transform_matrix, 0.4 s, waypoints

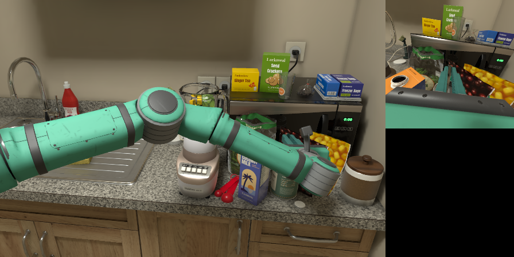R 597 -687 187, 98 6 -16, 6 -100 -1, 12. Camera -260 -495 618, 90 12 -43, 13 -99 -1
matrix: 0.164 0.065 0.984 0.597 0.005 -0.998 0.065 -0.687 0.986 -0.005 -0.164 0.187; gripper: 0.012

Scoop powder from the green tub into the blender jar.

matrix: 0.396 0.057 0.917 0.600 0.022 -0.998 0.052 -0.687 0.918 -0.001 -0.396 0.175; gripper: 0.000
